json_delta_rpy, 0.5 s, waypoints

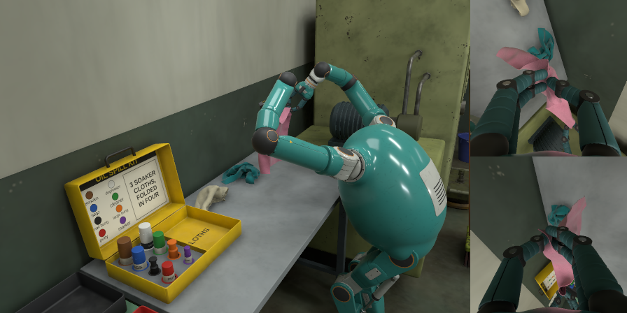R 467 -61 1193, 60 22 -77, -80 7 -60, 0, tips 0 -4 146, 12 3 147, -12 4 146. L 443 180 1199, 58 -21 -79, 71 -34 61, 0, tips 0 5 141, 12 -10 145, -12 -10 145. Base. Camera -412 1448 1643, 59 -72 -37, -79 -61 -6

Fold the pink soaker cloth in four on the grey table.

{"right": {"position": {"x": 0.0, "y": 0.2, "z": -0.1}, "thumb": {"thumb_x": 0.0, "thumb_y": 32.4, "thumb_z": -22.8}, "index": {"index_x": 0.0, "index_y": -27.4, "index_z": -16.9}, "middle": {"middle_x": 0.0, "middle_y": -23.6, "middle_z": -14.6}}, "left": {"position": {"x": -0.1, "y": 0.1, "z": 0.2}, "thumb": {"thumb_x": 0.0, "thumb_y": -21.7, "thumb_z": -13.3}, "index": {"index_x": 0.0, "index_y": 19.8, "index_z": -10.8}, "middle": {"middle_x": 0.0, "middle_y": 21.6, "middle_z": -11.1}}, "base": {"forward": -64.9, "left": -4.3, "turn_left": 2.2}}
